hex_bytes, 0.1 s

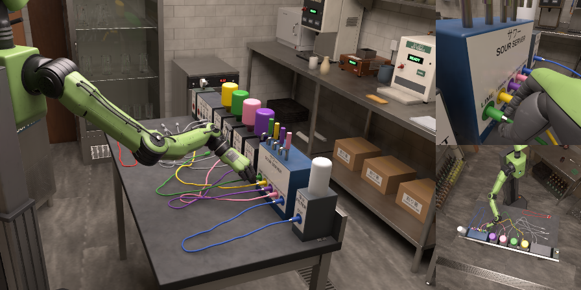R 149 769 1371, 48 85 21, 54 -10 -84, 4, tips 15 33 124, 16 61 125, 7 43 70, -10 40 62. Base. Camera 845, 2 42 91, 100 -4 0

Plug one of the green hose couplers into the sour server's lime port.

7F17F17F97F08037FDC947F380D8017FA8197FA800800800800800800802800803
